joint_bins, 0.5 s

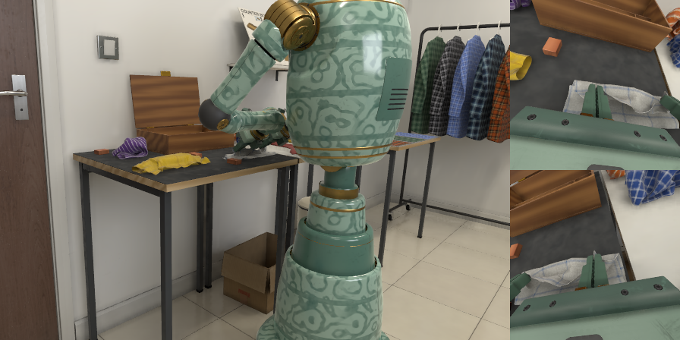R joints 22 36 -67 118 0 -80 -76, 430 -126 836, 81 8 -58, 3 -99 -10, 2. L joints 42 21 -91 109 15 -103 -58, 424 28 840, 80 -5 -59, -5 -100 2, 2. Torso joints 359. Base. Camera -597 1108 1094, 64 -74 -22, -75 -66 4

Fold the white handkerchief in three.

124 127 123 121 110 136 135 7 124 126 120 120 112 132 135 7 128 128 128 128
